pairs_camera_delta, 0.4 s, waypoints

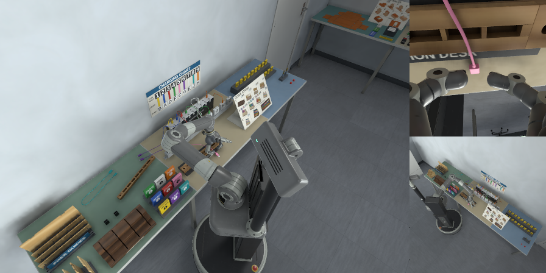R 85 106 1746, 25 74 63, 75 -56 36, 25, tips 0 -25 157, 30 123 159, 0 23 160, -30 125 157. Base. Camera 1442, 0 -65 -76

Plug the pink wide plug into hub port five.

position x=-1 y=+10 z=+8 rotation rx=+8.7 ry=-11.9 rz=-0.4 grip=-5 thumb thumb_x=+0 thumb_y=+2 thumb_z=+0 index index_x=+0 index_y=+0 index_z=-1 middle middle_x=+0 middle_y=-4 middle_z=-2 ring ring_x=+0 ring_y=-2 ring_z=+2 | base forward=+0 left=+0 turn_left=+0.0
